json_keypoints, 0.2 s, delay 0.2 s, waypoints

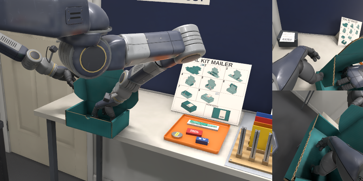R 426 -43 817, 4 0 -100, 11 99 0, 58, tips 15 12 124, 24 88 125, 6 83 125, -10 40 64, -21 39 58. L 491 114 929, 2 -77 -64, -100 -3 0, 44, tips 12 -19 124, 23 -78 125, 6 -78 125, -10 -40 66, -22 -39 59. Base. Camera -469 -616 1344, 85 41 -33, 45 -89 5
{"right": {"points": [422.0, -42.5, 936.8, 422.0, -81.8, 816.9, 430.7, -3.9, 816.9], "thumb": [14.6, 12.3, 123.9], "index": [24.3, 88.4, 124.9], "middle": [6.0, 83.0, 124.8], "ring": [-9.9, 40.1, 64.3], "little": [-21.4, 39.3, 58.1]}, "left": {"points": [488.7, 205.9, 1005.6, 459.6, 112.8, 928.8, 523.3, 114.5, 929.1], "thumb": [12.0, -19.4, 123.7], "index": [23.4, -78.2, 125.4], "middle": [6.2, -78.0, 125.1], "ring": [-10.1, -40.3, 66.1], "little": [-21.7, -39.0, 59.5]}, "base": [0.0, 0.0, 0.000]}

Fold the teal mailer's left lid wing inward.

{"right": {"points": [421.8, -46.1, 921.8, 421.7, -87.9, 802.9, 429.8, -11.4, 801.0], "thumb": [14.7, 10.3, 124.3], "index": [23.9, 83.4, 125.6], "middle": [6.0, 83.2, 124.8], "ring": [-10.0, 40.0, 64.4], "little": [-21.1, 39.3, 58.2]}, "left": {"points": [515.2, 152.5, 1006.6, 478.4, 61.8, 928.6, 549.5, 60.7, 928.7], "thumb": [16.5, -13.3, 124.8], "index": [23.3, -77.8, 125.5], "middle": [6.2, -77.5, 125.1], "ring": [-10.1, -40.5, 66.2], "little": [-21.5, -38.6, 59.6]}, "base": [0.1, -0.3, 0.000]}
